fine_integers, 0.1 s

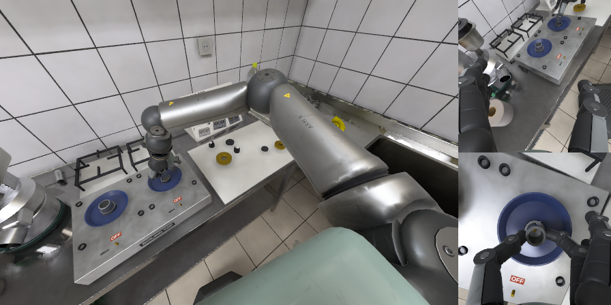R 603 67 963, 32 20 -92, 60 -80 3, 21, tips 0 -19 144, 23 78 145, 0 20 146, -23 80 145. L 279 477 1160, 73 -46 -51, -65 -70 -30, 126, tips 0 76 145, 23 -74 147, 0 -74 147, -23 -74 147. Base. Head -24 45. Camera 127 -31 1474, 65 -28 -71, -40 -92 0
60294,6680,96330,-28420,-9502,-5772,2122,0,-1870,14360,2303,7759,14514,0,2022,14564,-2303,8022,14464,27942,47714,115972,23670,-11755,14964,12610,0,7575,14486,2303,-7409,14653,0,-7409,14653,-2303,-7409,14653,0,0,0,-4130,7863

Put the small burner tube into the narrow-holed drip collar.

60266,6739,96097,-28420,-9497,-5774,626,0,1043,12835,2303,7768,14507,0,-2476,11668,-2303,8098,14410,27949,47771,115940,23675,-11750,14953,12610,0,7576,14485,2303,-7410,14652,0,-7410,14652,-2303,-7410,14652,-9,16,-2,-4125,7863
